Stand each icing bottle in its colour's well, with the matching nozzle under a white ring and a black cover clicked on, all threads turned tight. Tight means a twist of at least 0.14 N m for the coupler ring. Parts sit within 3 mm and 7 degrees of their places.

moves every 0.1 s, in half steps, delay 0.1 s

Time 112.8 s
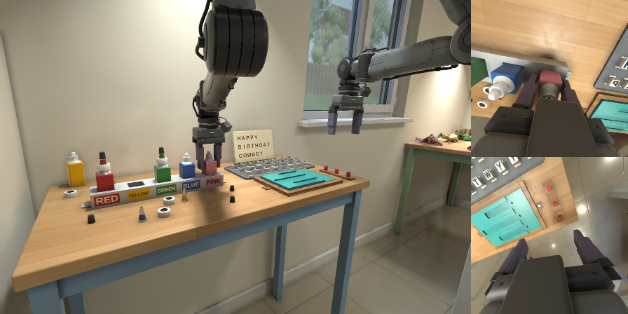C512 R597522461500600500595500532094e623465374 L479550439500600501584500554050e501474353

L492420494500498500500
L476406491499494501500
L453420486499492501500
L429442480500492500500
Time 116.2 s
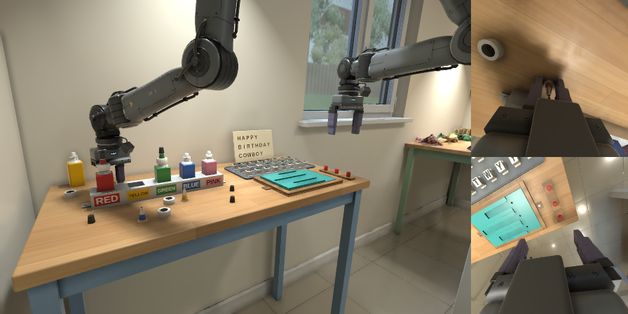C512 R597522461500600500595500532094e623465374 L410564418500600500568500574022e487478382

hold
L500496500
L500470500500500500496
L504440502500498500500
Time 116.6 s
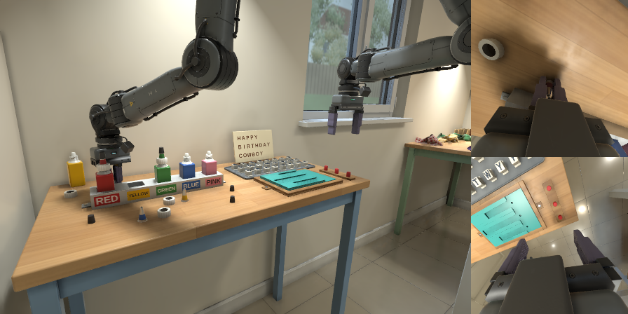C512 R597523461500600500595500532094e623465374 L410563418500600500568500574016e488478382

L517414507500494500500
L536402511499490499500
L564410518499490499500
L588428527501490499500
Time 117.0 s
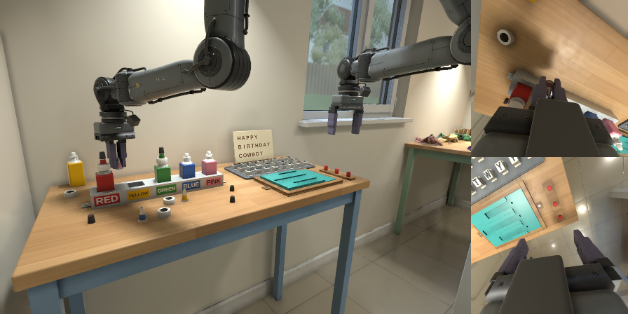C512 R597523461500600500595500532094e623465374 L415543420499600500564501577016e494479379

L604448533501488499500
L613466537499488499500
L617482535499490499500
L620490536501490499500
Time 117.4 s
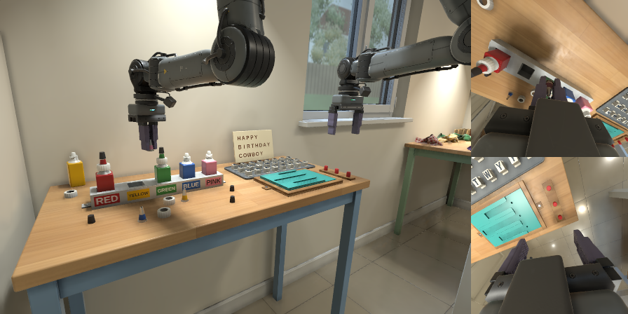C512 R597523461500600500595500532094e623465374 L439532427499600500557501582016e504477367

L621494537501488499500
L618498537500488497500
L607500533500490497500
L592502528500492500500
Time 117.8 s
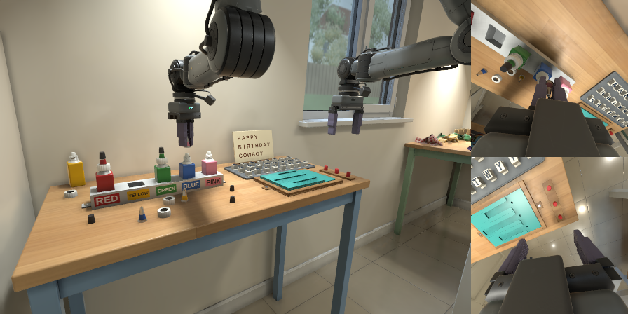C512 R597523461500600500595500532094e623465374 L465531435500600500550500586016e503474354

L568506520500494500500
L544510514
L524508509
L508506503
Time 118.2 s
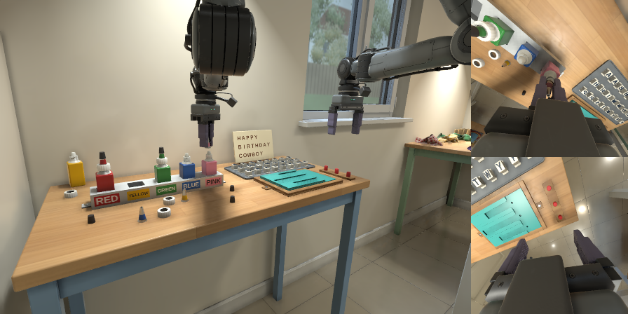C512 R597522461500600500595500532094e623465374 L478532439500600500547500588016e496474351

hold
hold
L499500499500498500500
hold
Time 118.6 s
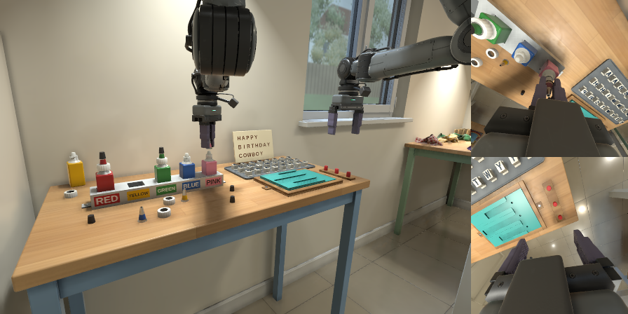C512 R597522461500600500595500532094e623465374 L478533439500600500547500588016e496474351

L500504500
L500518500
L500530500
L500524500
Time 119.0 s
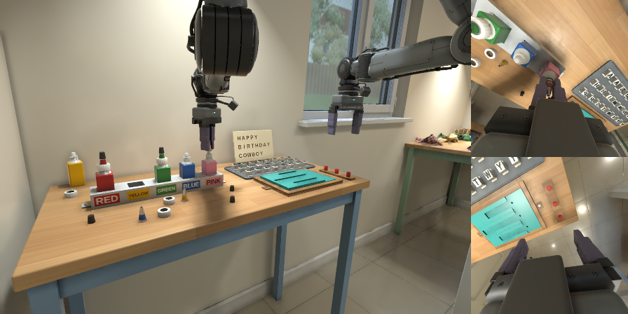C512 R597523461500600500595500532094e623465374 L478536439500600500546500589016e497474352

L500510500
hold
hold
L500502500500500500529
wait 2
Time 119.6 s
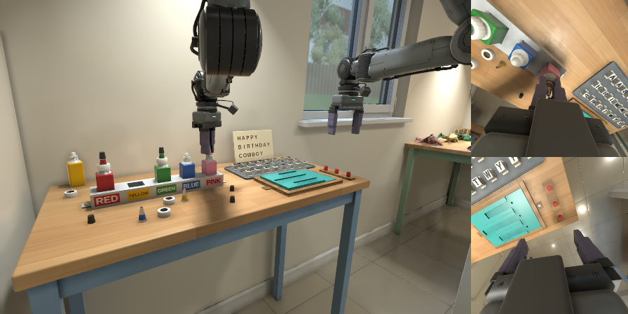C512 R597523461500600500595500532094e623465374 L478538439500600500546500589016e498474352

hold
hold
hold
L500482500500496500500
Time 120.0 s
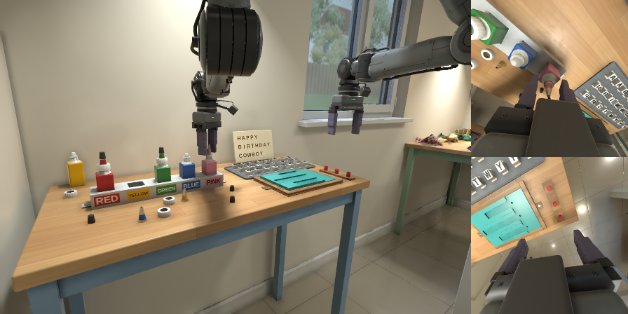C512 R597523461500600500595500532094e623465374 L478538439500600500546500589045e498474352

L496454498500488500500
L478436493503478503500
L453434486504468507500
L425452476503462513500
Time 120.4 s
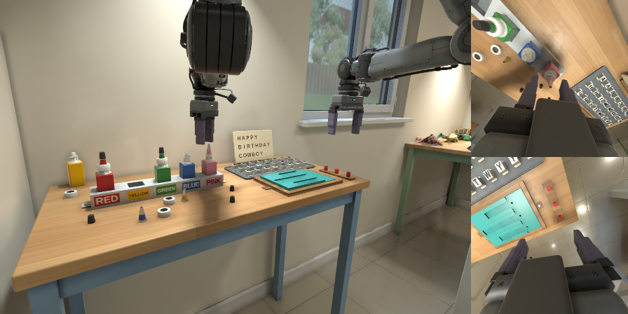C512 R597522461500600500595500532094e623465374 L475527438498600501535499594045e494474350

L399476467503456519500
L383498462501454523500
L376516460500452524500
L378528459499452523500
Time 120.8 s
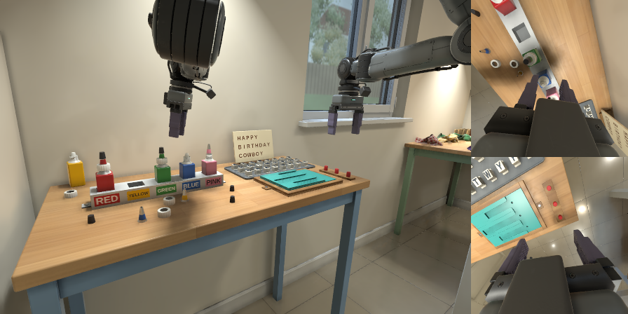C512 R597523461500600500595500532094e623465374 L452523431483599500501500600045e484471345

L382536457497452518500
L383540459498452513500
L388544461500450506500
L390546461501450499500
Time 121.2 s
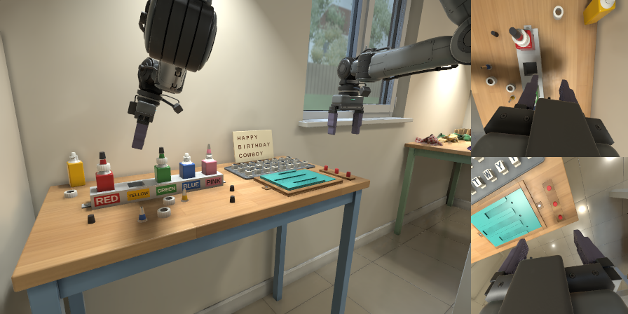C512 R597522461500600500595500532094e623465374 L425532421474596490464500593045e480472348

L390546461505452490500
L392546462509452486500
L396548464515452484500
L406550469518456484500
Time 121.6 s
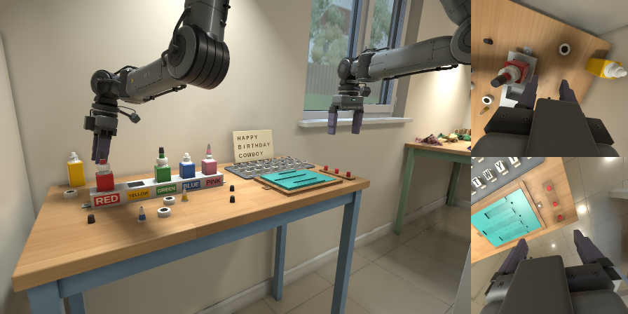C512 R597522461500600500595500532094e623465374 L400542412486598487431500573045e483477369

L419552475518460484500
L440550484516468488500
L466544492510478494500
L489534499506486498500
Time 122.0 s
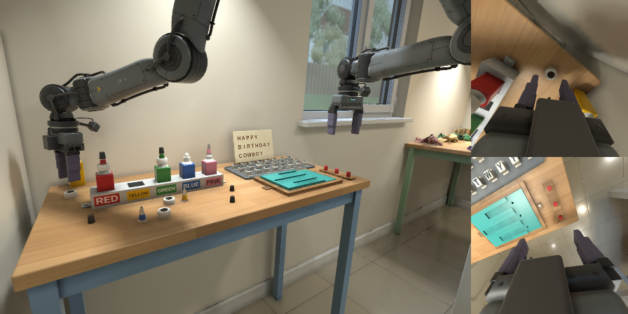C512 R597523461500600500595500532094e623465374 L384553407499600498414500550045e470474390

L499520501
hold
hold
hold
L501520504
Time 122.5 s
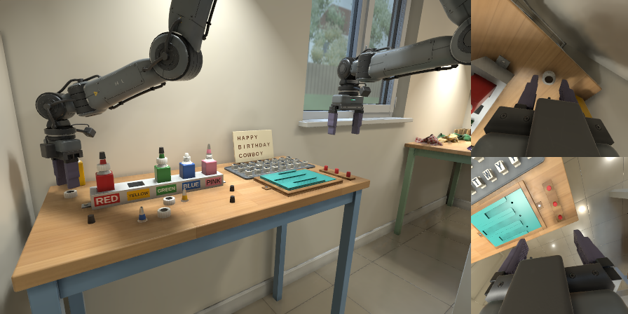C512 R597523461500600500595500532094e623465374 L384557407500600500411500547045e467473393

L502538506
L503534503
L500522500
L500512500
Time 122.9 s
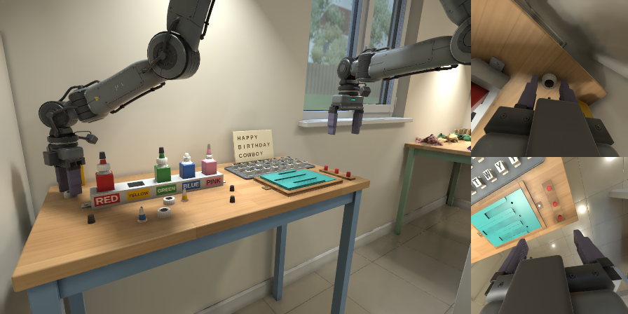C512 R597522461500600500595500532094e623465374 L384562408500600500412500547045e465472395

hold
L500500500
hold
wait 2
L500500500501500499479
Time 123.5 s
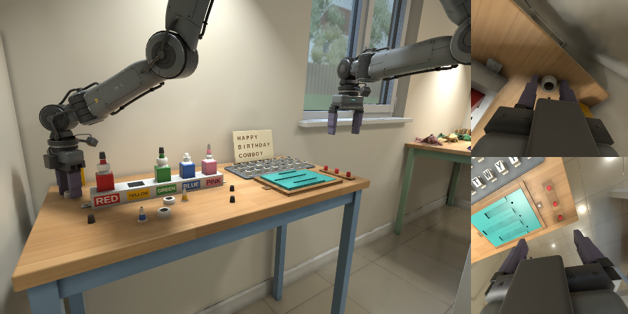C512 R597523461500600500595500532094e623465374 L384564408500600500412500547045e465472395

hold
L500500500500500500500
hold
hold
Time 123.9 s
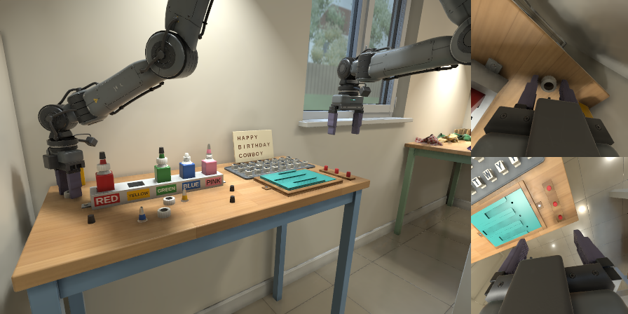C512 R597523461500600500595500532094e623465374 L384564408500600500412500547042e464472395

hold
hold
hold
L503484500500498500493
L507458502500492500500
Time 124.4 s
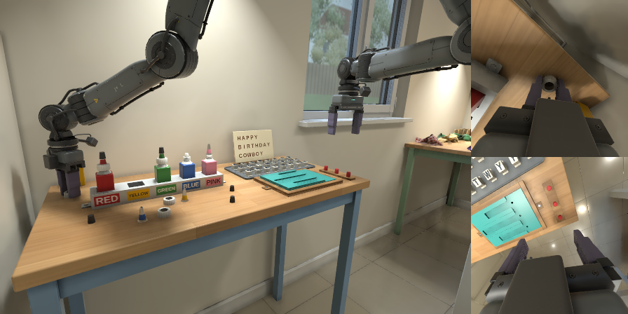C512 R597523461500600500595500532094e623465374 L384564408500600500411500547030e464472395

L525438507500484500500
L553428517500476500500
L579430526499470499500
L596440533499468499500
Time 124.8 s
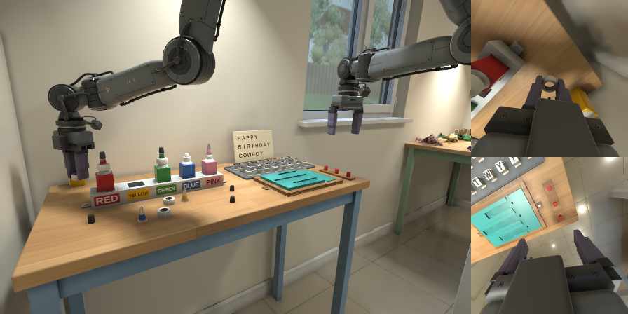C512 R597523461500600500595500532094e623465374 L392549410499600500406499533030e475475393

L603450535500468500500
L608458535501468499500
L608464535500466497500e539504423
L610468536500466497500
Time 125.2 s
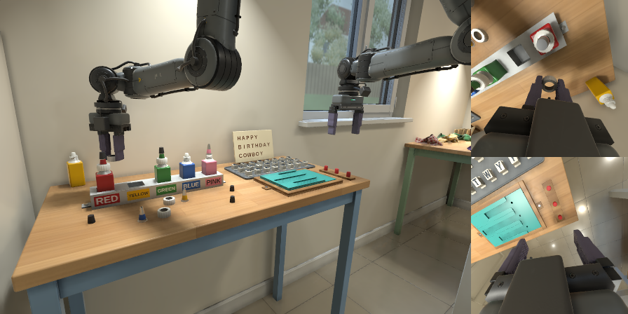C512 R597523461500600500595500532094e624465374 L415538418499600500400499509030e489478380

L610470536500468497500
L611472538501468499500
L613474537500468500500
L613476537499468499500
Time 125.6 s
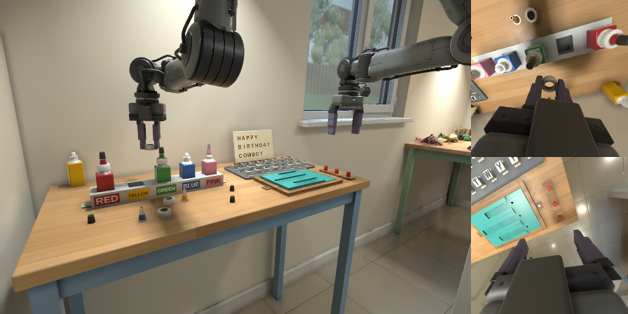C512 R597522461500600500595500532094e623465374 L440531426499600501401499484030e491477363

L611478535500468497500
L613480537500468497500e450488483
L607484533500470497500
L593490530500472500500
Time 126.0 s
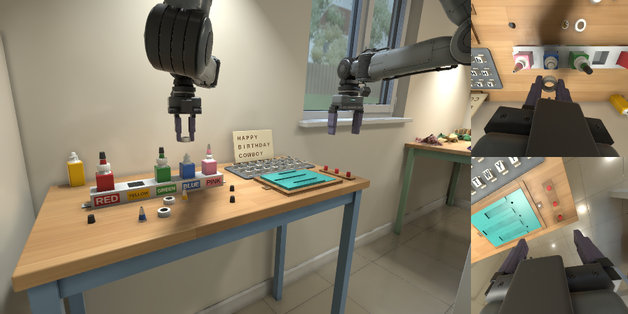C512 R597523461500600500595500532094e623465374 L465527434500600500408500461030e479474354

L571500523500478500500
L549510516500484500500
L529514509501490499500
L511510504
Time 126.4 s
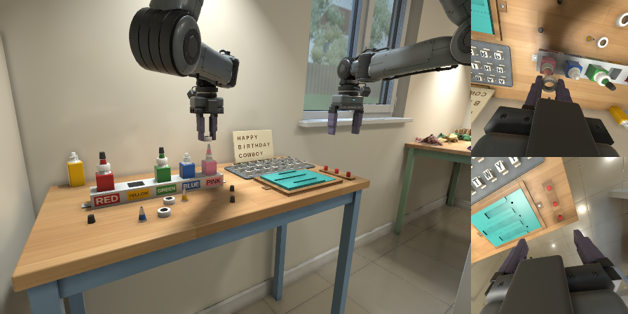C512 R597522461500600500595500532094e623465374 L479527439500600500415500448030e472473358

L500506500
hold
hold
hold
L499518501
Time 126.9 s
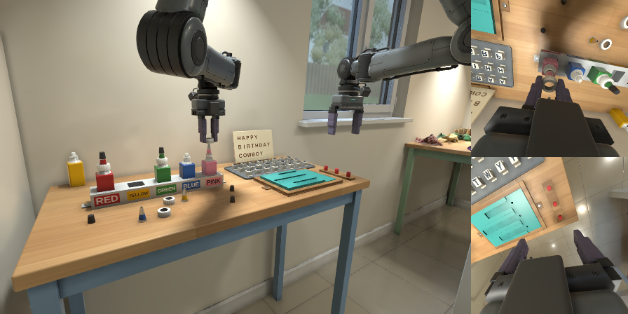C512 R597522461500600500595500532094e623465374 L479528439500600501415500447030e475474358

L499536501
L500540500
L500534500499500501500
L499522499
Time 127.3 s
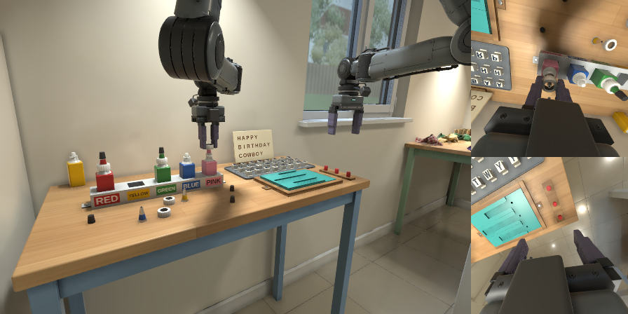C512 R597522461500600500595500532094e624465374 L479534439500600501415501447030e485476358

hold
hold
L500500500
hold
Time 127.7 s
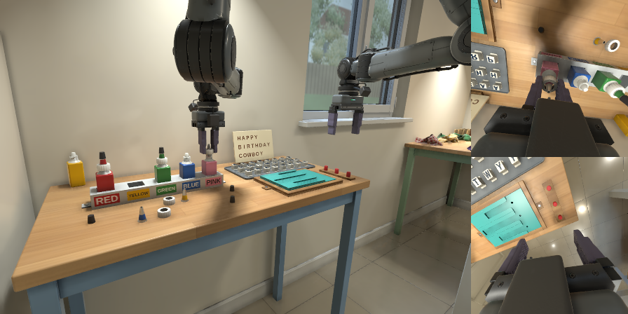C512 R597523461500600500595500532094e623465374 L479537439500600500415500447030e488476359

hold
hold
L501500501
hold
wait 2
